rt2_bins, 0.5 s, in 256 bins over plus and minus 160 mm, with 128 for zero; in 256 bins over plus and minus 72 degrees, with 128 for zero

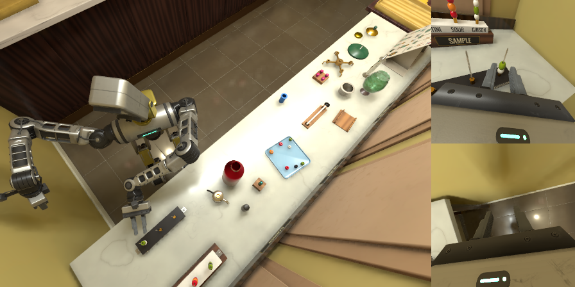R 236 -529 970, 13 -39 -91, -95 -31 0, 45. L 517 -183 930, 92 -21 -33, -22 -98 0, 27. Base. Camera 618 96 1905, -33 18 -92, 41 91 4

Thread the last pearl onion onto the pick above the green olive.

0 128 128 128 128 128 128 150 109 172 170 135 157 129 193 128 128 128
